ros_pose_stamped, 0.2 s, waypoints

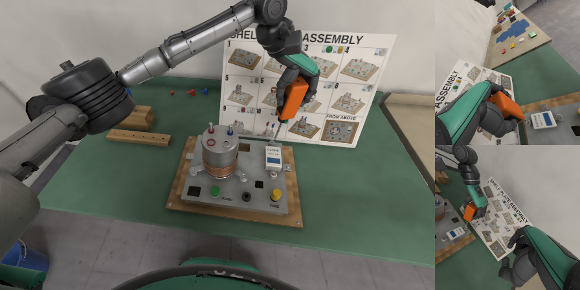R 428 -331 411, 0 0 -100, 94 34 0, 10, tips 18 29 107, 17 65 108, 6 44 74, -10 40 66, -22 39 59. L 508 -121 258, -8 0 -100, -28 96 2, 37, tips 13 -19 124, 22 -71 126, 4 -71 126, -13 -68 121, -28 -88 110. Base. Head 8 48. Camera 105 11 558, 61 9 -78, 14 -99 -1
right_pose: {position: {x: 0.4284, y: -0.3312, z: 0.4110}, orientation: {x: -0.573, y: -0.820, z: -0.002, w: 0.001}}
right_gripper: {position: 0.0104}
right_thumb: {thumb_x: 0.0176, thumb_y: 0.0290, thumb_z: 0.1066}
right_index: {index_x: 0.0175, index_y: 0.0653, index_z: 0.1083}
right_middle: {middle_x: 0.0063, middle_y: 0.0435, middle_z: 0.0740}
right_ring: {ring_x: -0.0100, ring_y: 0.0400, ring_z: 0.0659}
right_little: {little_x: -0.0217, little_y: 0.0391, little_z: 0.0591}
left_pose: {position: {x: 0.5077, y: -0.1210, z: 0.2578}, orientation: {x: 0.140, y: -0.989, z: -0.003, w: 0.038}}
left_gripper: {position: 0.0369}
left_thumb: {thumb_x: 0.0134, thumb_y: -0.0192, thumb_z: 0.1242}
left_index: {index_x: 0.0222, index_y: -0.0712, index_z: 0.1255}
left_middle: {middle_x: 0.0045, middle_y: -0.0709, middle_z: 0.1258}
left_ring: {ring_x: -0.0127, ring_y: -0.0677, ring_z: 0.1215}
left_little: {little_x: -0.0277, little_y: -0.0879, little_z: 0.1096}
base: {forward: 0.0000, left: 0.0000, turn_left: 0.000}
head: {pan: 0.142, tilt: 0.839}

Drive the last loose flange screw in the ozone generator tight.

right_pose: {position: {x: 0.4280, y: -0.3309, z: 0.4112}, orientation: {x: -0.573, y: -0.820, z: -0.002, w: 0.001}}
right_gripper: {position: 0.0105}
right_thumb: {thumb_x: 0.0177, thumb_y: 0.0286, thumb_z: 0.1066}
right_index: {index_x: 0.0175, index_y: 0.0646, index_z: 0.1082}
right_middle: {middle_x: 0.0063, middle_y: 0.0437, middle_z: 0.0738}
right_ring: {ring_x: -0.0101, ring_y: 0.0398, ring_z: 0.0655}
right_little: {little_x: -0.0212, little_y: 0.0397, little_z: 0.0586}
left_pose: {position: {x: 0.5181, y: -0.1206, z: 0.2514}, orientation: {x: 0.118, y: -0.992, z: -0.004, w: 0.033}}
left_gripper: {position: 0.0216}
left_thumb: {thumb_x: 0.0174, thumb_y: -0.0432, thumb_z: 0.1182}
left_index: {index_x: 0.0218, index_y: -0.0594, index_z: 0.1225}
left_middle: {middle_x: 0.0045, middle_y: -0.0649, middle_z: 0.1238}
left_ring: {ring_x: -0.0122, ring_y: -0.0623, ring_z: 0.1198}
left_little: {little_x: -0.0278, little_y: -0.0890, little_z: 0.1096}
base: {forward: 0.0000, left: -0.0001, turn_left: 0.000}
